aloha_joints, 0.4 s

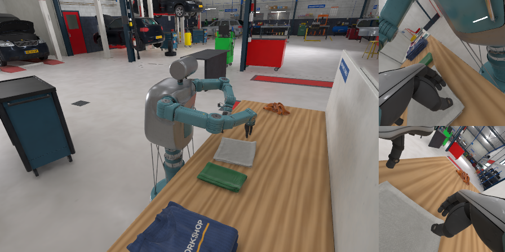R joints 91 9 -90 67 101 -52 -30, 548 68 891, -1 0 -100, 14 99 0, 33, tips 15 23 125, 21 71 125, 4 71 125. L joints 93 50 -98 124 98 -48 -32, 365 95 890, 0 0 -100, 14 99 0, 33, tips 15 -23 125, 21 -70 125, 4 -71 125. Torso joints 261. Base. Camera 587 -1279 1623, -29 84 -45, 95 32 -3
[1.622, 0.875, -1.707, 2.159, 1.706, -0.846, -0.553, 0.34, 0.015, -0.023, 0.125, 0.021, -0.070, 0.125, 0.004, -0.071, 0.125, 1.583, 0.152, -1.572, 1.163, 1.756, -0.910, -0.532, 0.34, 0.015, 0.023, 0.125, 0.021, 0.071, 0.125, 0.004, 0.071, 0.125, 0.261, 0.000, 0.000, 0.000]

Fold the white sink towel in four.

[1.623, 0.881, -1.707, 2.166, 1.703, -0.846, -0.551, 0.34, 0.015, -0.023, 0.125, 0.021, -0.070, 0.125, 0.003, -0.071, 0.125, 1.586, 0.154, -1.574, 1.174, 1.752, -0.907, -0.521, 0.35, 0.015, 0.023, 0.124, 0.021, 0.071, 0.126, 0.004, 0.070, 0.125, 0.261, 0.058, -0.033, 0.074]
